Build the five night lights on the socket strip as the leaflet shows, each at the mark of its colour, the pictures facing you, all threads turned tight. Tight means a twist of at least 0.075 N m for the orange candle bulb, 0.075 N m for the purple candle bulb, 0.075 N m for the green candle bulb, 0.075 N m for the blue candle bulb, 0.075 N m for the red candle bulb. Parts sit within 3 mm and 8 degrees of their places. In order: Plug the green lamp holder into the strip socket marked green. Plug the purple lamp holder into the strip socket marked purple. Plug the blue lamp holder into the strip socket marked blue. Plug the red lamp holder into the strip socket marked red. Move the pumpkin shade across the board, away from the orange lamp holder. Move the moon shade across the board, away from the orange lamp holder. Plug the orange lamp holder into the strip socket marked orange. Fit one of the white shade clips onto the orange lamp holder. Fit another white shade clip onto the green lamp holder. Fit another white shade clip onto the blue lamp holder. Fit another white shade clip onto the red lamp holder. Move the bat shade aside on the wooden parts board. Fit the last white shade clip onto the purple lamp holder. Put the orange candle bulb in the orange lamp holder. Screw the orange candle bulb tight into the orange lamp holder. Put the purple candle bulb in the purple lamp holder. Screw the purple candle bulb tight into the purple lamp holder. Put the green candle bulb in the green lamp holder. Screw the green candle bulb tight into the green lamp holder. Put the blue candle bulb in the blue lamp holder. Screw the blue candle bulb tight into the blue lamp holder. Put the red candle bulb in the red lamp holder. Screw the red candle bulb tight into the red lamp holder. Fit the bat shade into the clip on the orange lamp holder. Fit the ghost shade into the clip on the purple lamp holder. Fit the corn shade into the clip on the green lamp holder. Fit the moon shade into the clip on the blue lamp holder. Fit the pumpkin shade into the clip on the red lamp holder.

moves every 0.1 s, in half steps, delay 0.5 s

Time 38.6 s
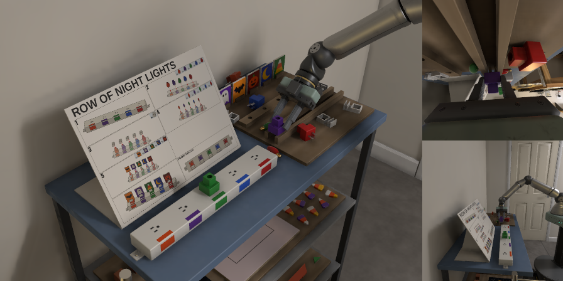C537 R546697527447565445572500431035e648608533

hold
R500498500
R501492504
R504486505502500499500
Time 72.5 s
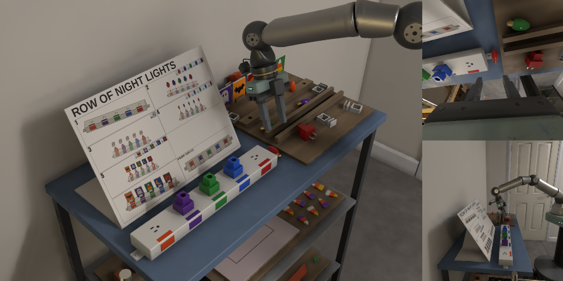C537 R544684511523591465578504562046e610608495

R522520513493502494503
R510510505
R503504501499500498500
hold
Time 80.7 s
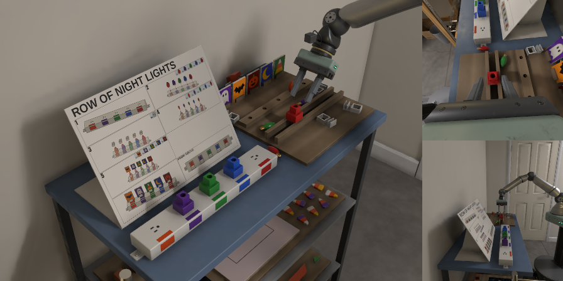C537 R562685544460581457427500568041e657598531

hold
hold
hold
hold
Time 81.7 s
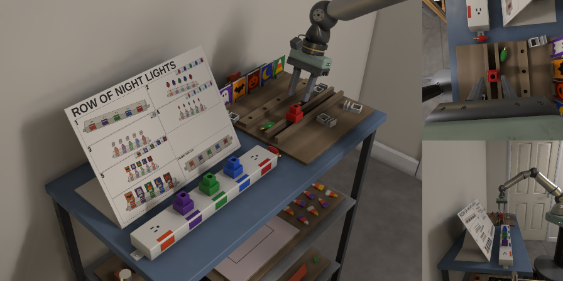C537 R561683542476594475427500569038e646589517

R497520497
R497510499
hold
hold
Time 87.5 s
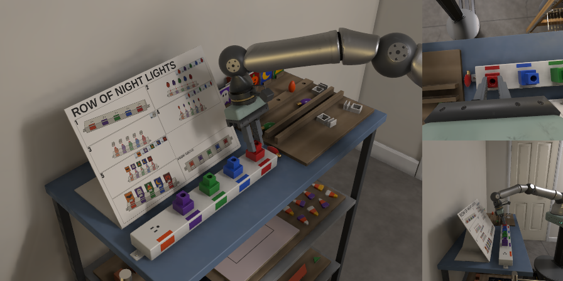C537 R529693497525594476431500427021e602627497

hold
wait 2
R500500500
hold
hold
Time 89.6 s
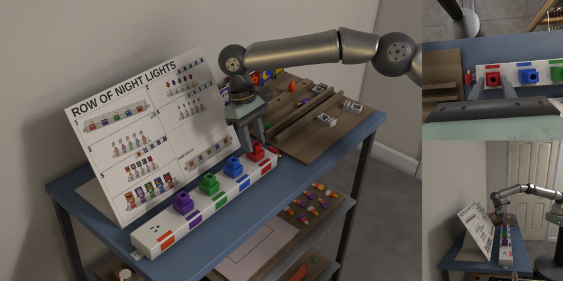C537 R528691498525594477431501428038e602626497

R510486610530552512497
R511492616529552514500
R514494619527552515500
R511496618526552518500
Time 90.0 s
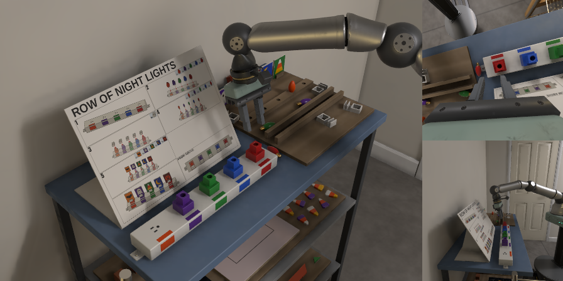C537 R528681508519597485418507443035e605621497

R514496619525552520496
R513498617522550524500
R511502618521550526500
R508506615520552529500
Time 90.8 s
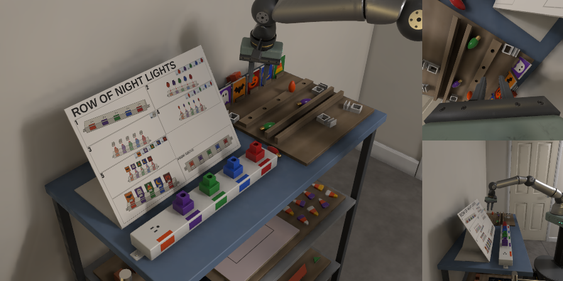C537 R533678556496598517402493517028e617610508

R498512527504514511500
R498506511504506505500
hold
hold
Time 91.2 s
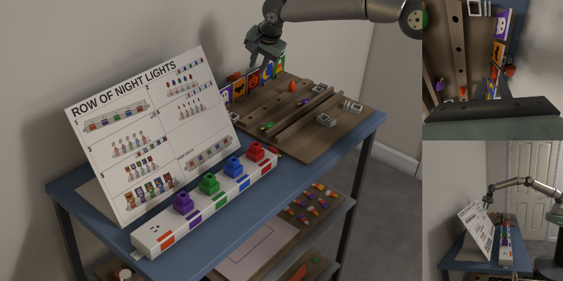C537 R534680581484592535421467552025e619611512

hold
hold
R499508503
R496516506501500502500
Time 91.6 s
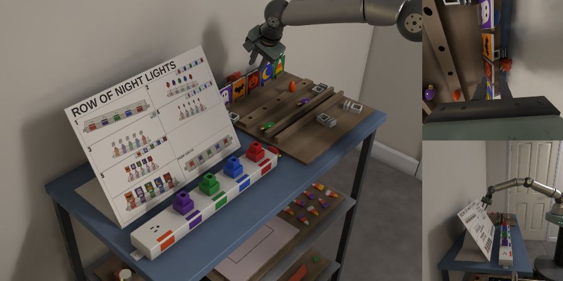C537 R534683586482590539429460558025e619613514

R495524508501502502500
R495530508
R493530509
R493526509
R494518507
R497510503
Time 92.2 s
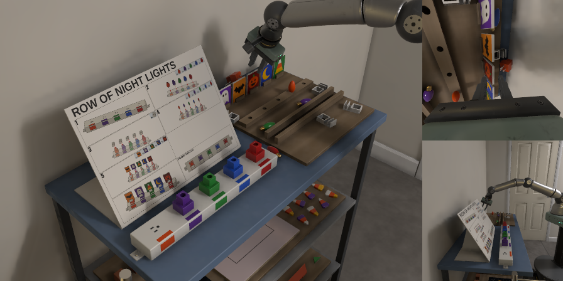C537 R534684587481590540429460558025e619614514

hold
R500500500
R500500500500502500484
hold
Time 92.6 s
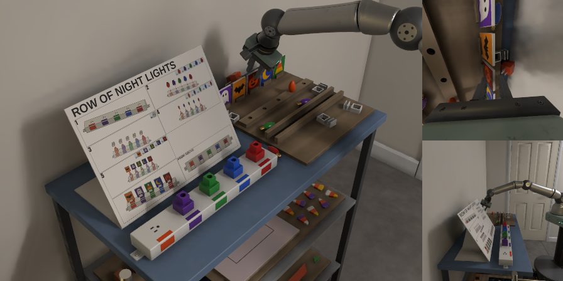C537 R533690588481590540429460558025e617620515

hold
hold
hold
R498496501
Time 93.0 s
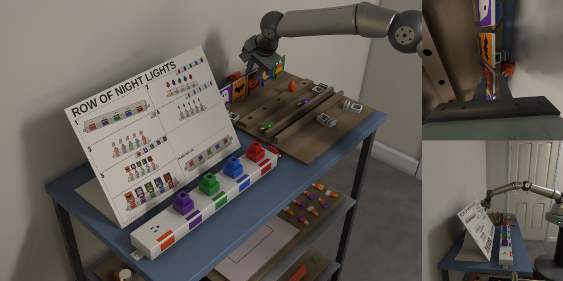C537 R532692589481590540430459558025e616621516

R498492501
R500488500
R502488499
R505492496
R505494496
R505496496
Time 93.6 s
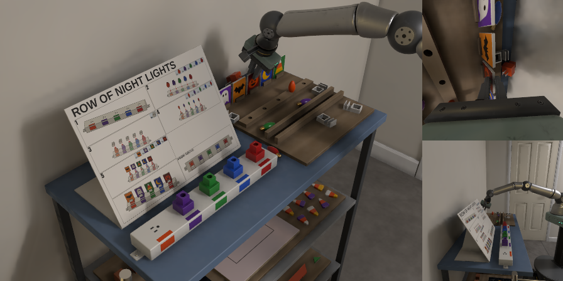C537 R532692589482590540430460559010e616622515

R503498497
hold
hold
hold
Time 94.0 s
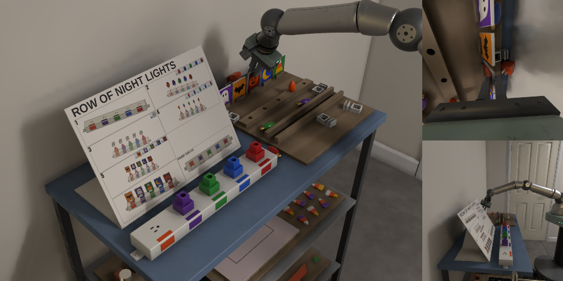C537 R533690588482590540430460559010e617619515

R500498500501498502497
hold
R500498500500500500500
hold
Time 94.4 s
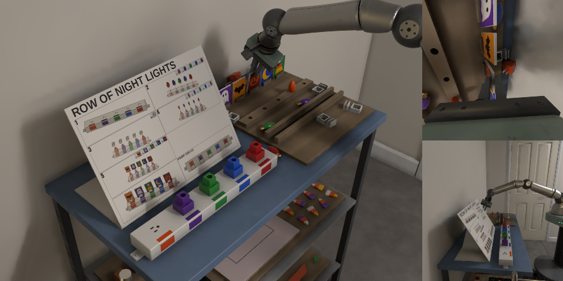C537 R534689588482590540430460559009e618617515

hold
R500498500
R503498497
R506496493
R508492493
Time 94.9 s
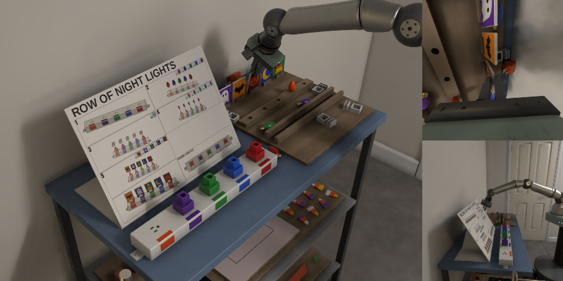C537 R534689587481590539430460559008e618617515

R508488493
R507482495
R507490495
R504494499
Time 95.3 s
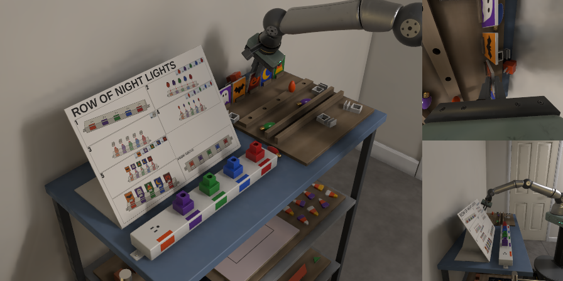C537 R534690587482590539430460559007e618616515

R502496499
R500498500500500500508
R499500498500500500490
hold
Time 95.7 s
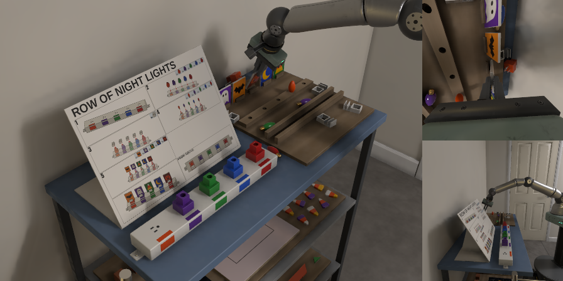C537 R536687585481590540430459559005e620612514

R500500500
hold
hold
hold
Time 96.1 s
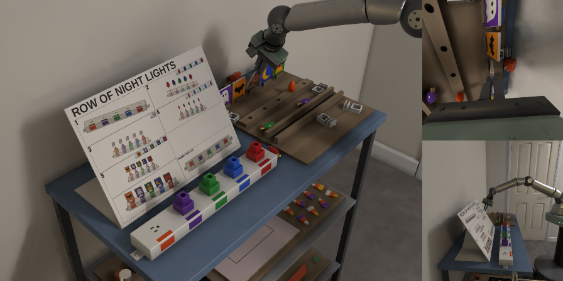C537 R536686585481590540430459559005e620610513

hold
hold
hold
hold
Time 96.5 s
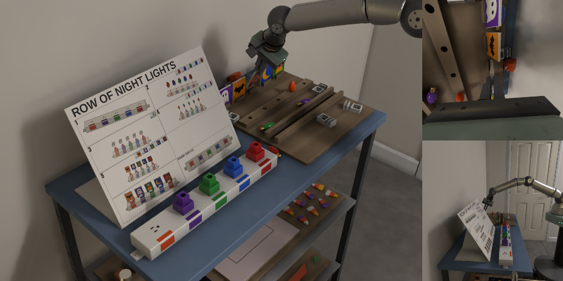C537 R536686585481590540430459559005e620610513

R500490500
R502478499
R502456499
R504438500501500502500e518474497
R516420496503500503500e530454495
R530410495503502503500e537438486
R545414489504502505500
R564430488505502507500
R583450483505502507500
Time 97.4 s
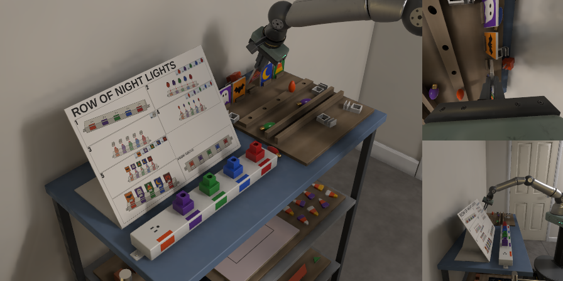C537 R537681585481590540430459559005e621608513

R595468478505502507500
R599488479505502507500
R603502479505502507500
R603516479505502507500
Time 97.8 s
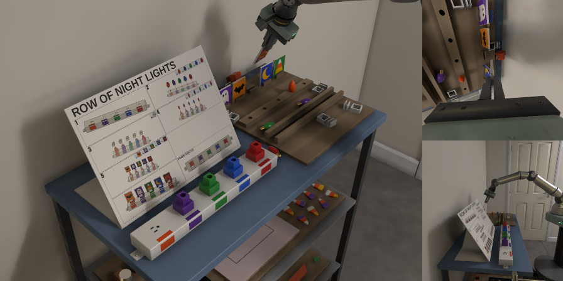C537 R543663583479588543432456558005e630595510

R601528478503502507500
R593542479503502507500
R585556482504502505500
R570572486504502505500
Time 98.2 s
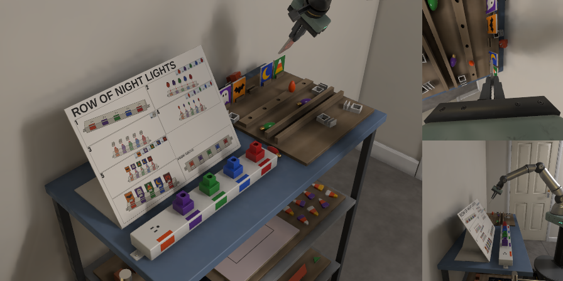C537 R560655580475585546435450557005e646577501

R551582489504502505500
R535582491504500505500
R521572494
R512552498501502502500
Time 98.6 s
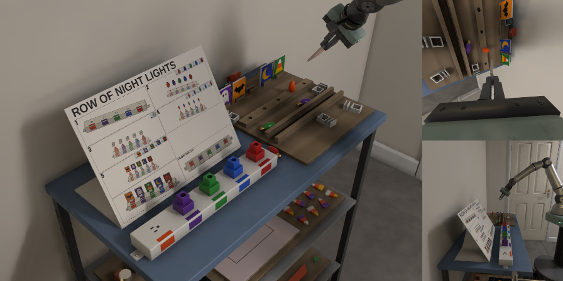C537 R585661575470581550440443556005e659567492

R504534500
R502516499
R501504502502500499500
hold
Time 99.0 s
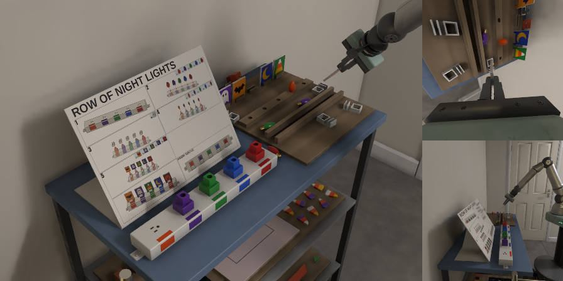C537 R597679572467578553442439554005e652568488

R500500500
hold
hold
R499506498
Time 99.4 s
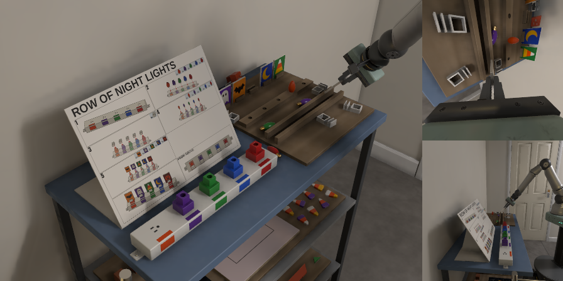C537 R599687572467578553443438555005e643572488

R500512500
R500518500
R500520500
R500522500
R499522498498498501500
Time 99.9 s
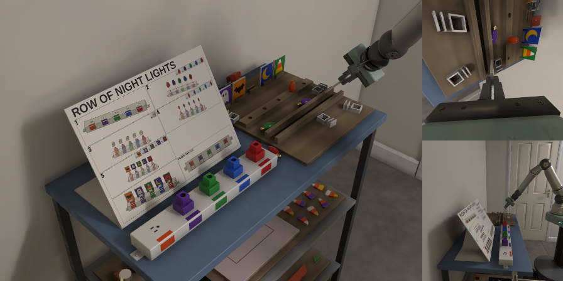C537 R599687572467578554443438554005e643572487

R502516499
R503508501
hold
hold
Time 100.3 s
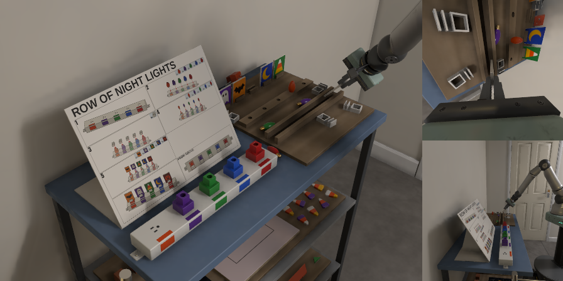C537 R599691572467578554443438554005e639574487

hold
R499500498500500500517
hold
R500500500
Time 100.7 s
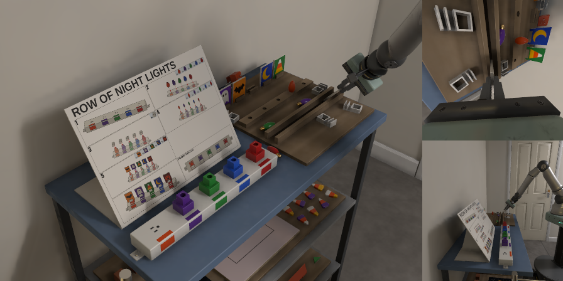C537 R599694572466578553443438554005e637576489

hold
R500498500
R501496497
R506490493
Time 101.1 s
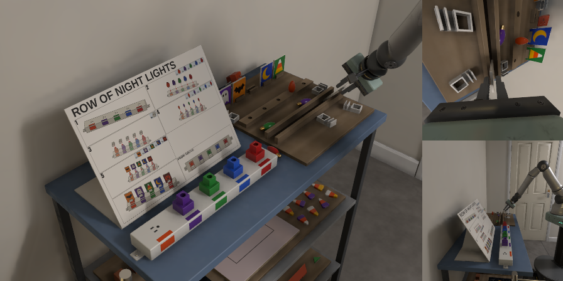C537 R599694572466578553443438554013e637576489

R508484488
R504476488
R497470493499500496500
R487470499498500494500
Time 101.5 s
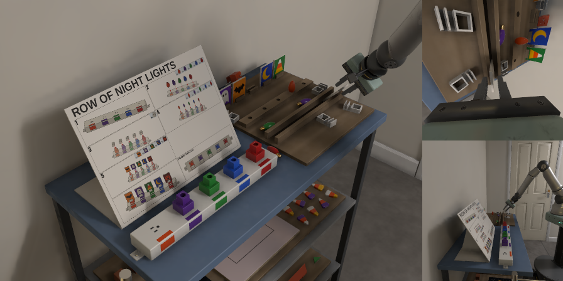C537 R599694572466578553443438554022e637576489

R471472507497500493500
R452474519498498490500
R437476531498498488500
R423482539496498489500
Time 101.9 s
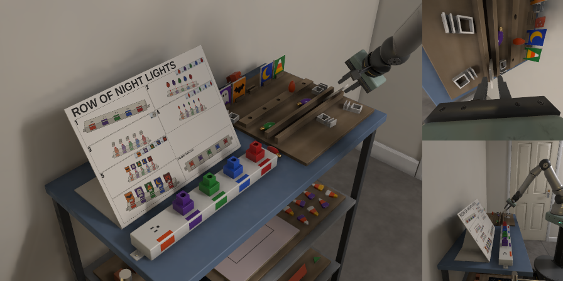C537 R600690569466578553443439554022e640574487

R410484546496500489500
R404486550495498487503
R400486552495498487500
R403492555496498489500
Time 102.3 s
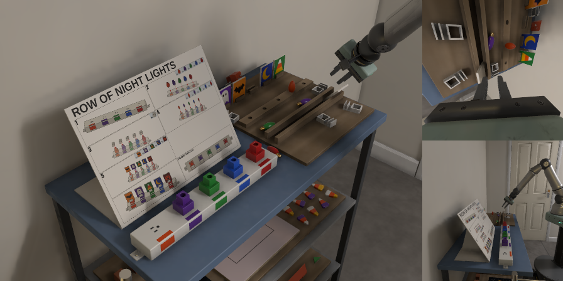C537 R592683572471581551438443555022e646571490

R403498553496498489500
R413504551496498489500
R427510545498498490500
R448512533500498494500
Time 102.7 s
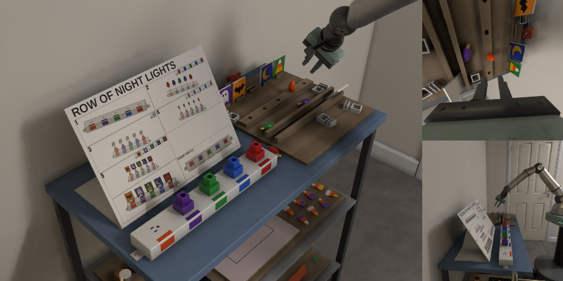C537 R572680582479585548432452556025e644580503

R467512521
R484506513499500498500
hold
R499502503
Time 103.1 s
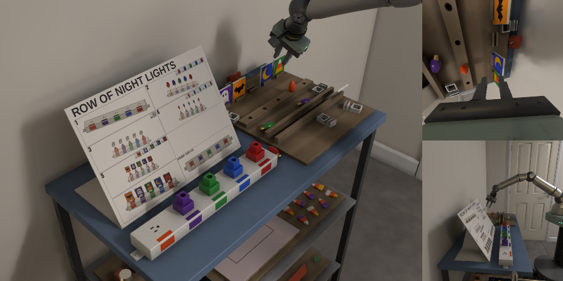C537 R554680592486589544428460557025e631599515

hold
hold
hold
R499504503503500501500
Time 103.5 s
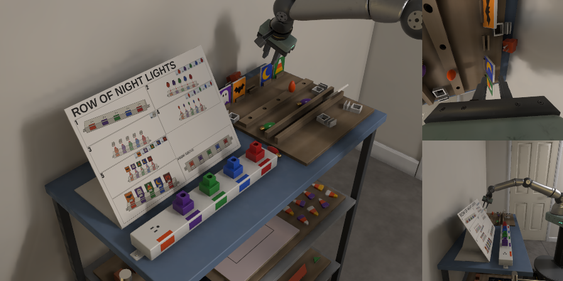C537 R546682598490590542426464557025e623614519

R496514506
R495524508501502502500
R494530513501502502500
R494530513503502501500
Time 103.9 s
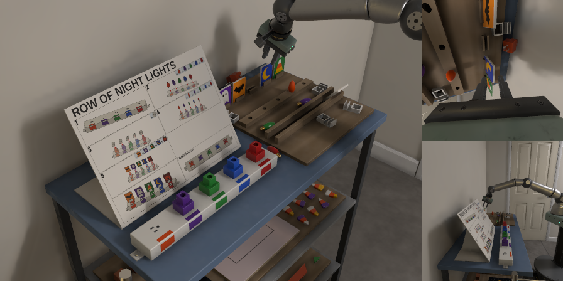C537 R546683598489590543426464557025e623614519

R495526510
R496518506
R497510503
hold
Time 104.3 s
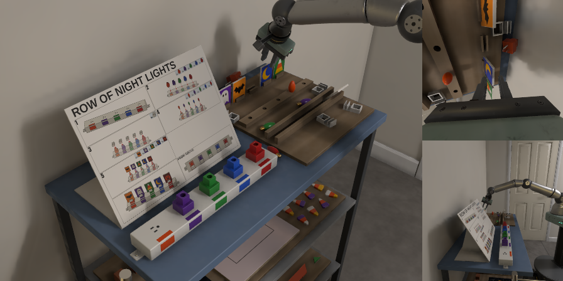C537 R545685599489589544427463557025e622616519

hold
R500500500500500500484
hold
hold
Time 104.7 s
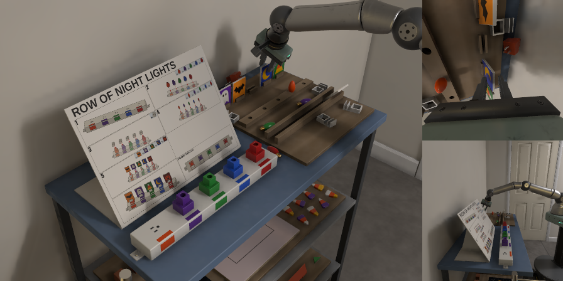C537 R544691601489589545427462557025e620621520

hold
hold
R499498503
R499494503
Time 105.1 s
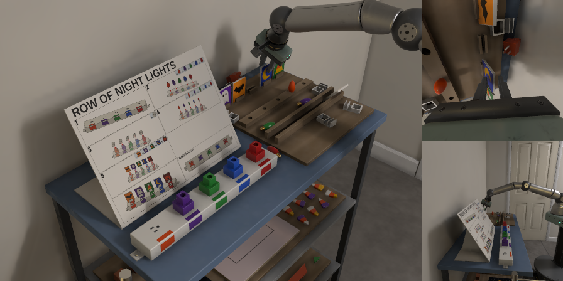C537 R544692601489589545427462557011e620622520

R500488500
R502486499
R503490497
R505494496
R505494496
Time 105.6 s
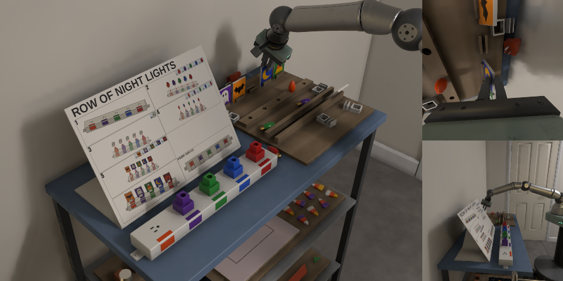C537 R544691601489589544427462558010e620622520

R505494496
hold
hold
hold
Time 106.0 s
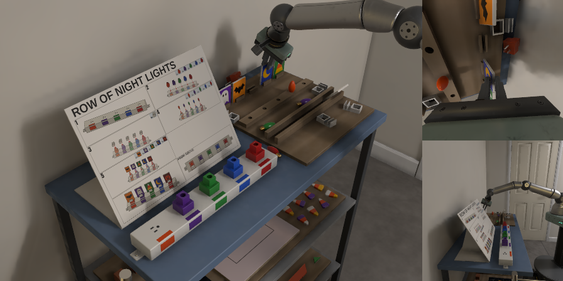C537 R544690601489589544427463558010e621620520

R500498500500500500497
hold
hold
hold
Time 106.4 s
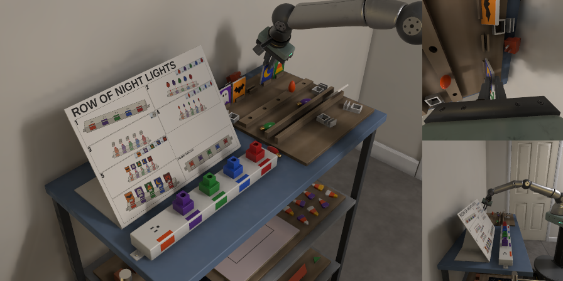C537 R545689600489589545427462558009e622618520

R498498501503498501500
R500498500
R503498497
R507496495
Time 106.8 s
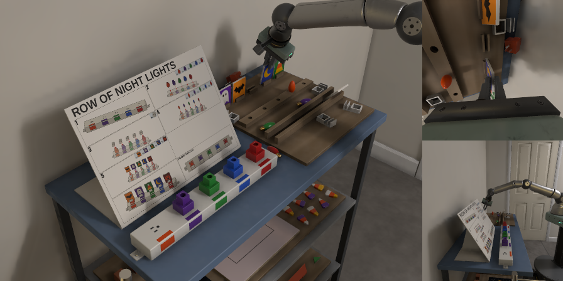C537 R546689600490589544428463558008e622618520

R508492493
R507486495
R507482495
R504486494
R503496497
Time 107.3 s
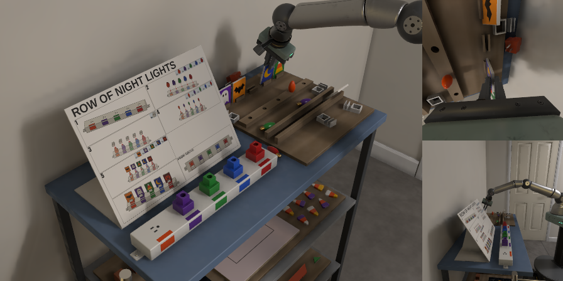C537 R546689599489589544428463558008e622616519

hold
R502500499500500500508
hold
R500500500500500500490
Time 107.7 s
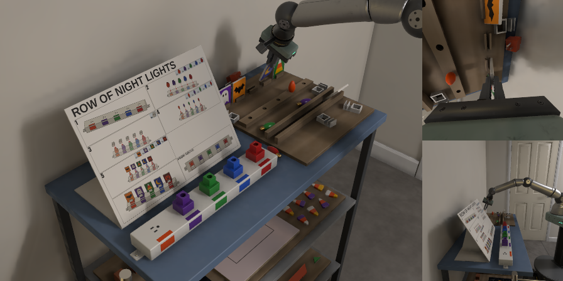C537 R547687598489589545428462558005e624612518

hold
hold
hold
hold
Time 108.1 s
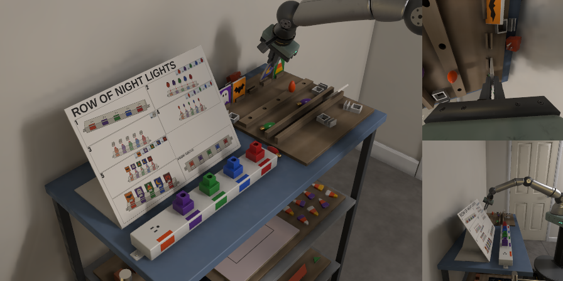C537 R548686598489589545427462557005e624611518

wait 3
R500490496
R503482490501500502500
R507472474503502503500
R510468455504502505500
R517470427505502509500
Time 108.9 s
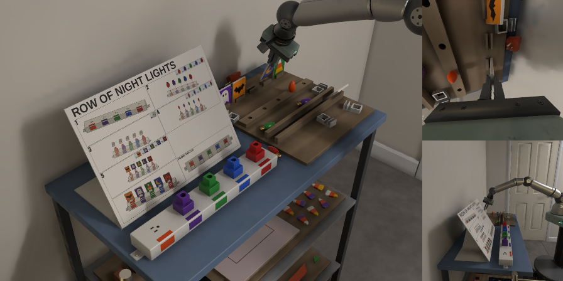C537 R548686598489589545427462557005e624611518

R524478407508504510500
R528488395508504510500
R528498390505504509500
R529506388505504509500
